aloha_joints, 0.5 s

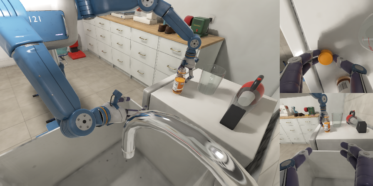R joints 100 -15 58 87 -73 -47, 612 129 105, -9 95 -29, 100 9 -1, 74, tips 0 -46 146, 12 45 147, -12 45 147. L joints 110 44 51 -16 -54 133, 551 602 26, 0 0 -100, 96 -26 0, 30, tips 0 23 144, 12 -22 146, -12 -25 146. Torso joints 766. Camera 915 -158 469, -57 58 -59, 68 73 6
[1.923, 0.761, 0.894, -0.286, -0.940, 2.313, 0.24, 0.000, 0.023, 0.144, 0.012, -0.022, 0.146, -0.012, -0.025, 0.146, 1.746, -0.256, 1.008, 1.517, -1.271, -0.814, 0.58, 0.000, -0.046, 0.146, 0.012, 0.045, 0.147, -0.012, 0.045, 0.147, 0.766]

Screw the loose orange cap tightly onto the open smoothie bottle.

[2.192, 0.772, 0.973, -0.424, -1.131, 2.415, 0.12, 0.000, -0.001, 0.135, 0.012, -0.003, 0.140, -0.012, -0.003, 0.139, 1.744, -0.255, 1.004, 1.516, -1.272, -0.812, 0.59, 0.000, -0.047, 0.146, 0.012, 0.045, 0.147, -0.012, 0.045, 0.147, 0.766]
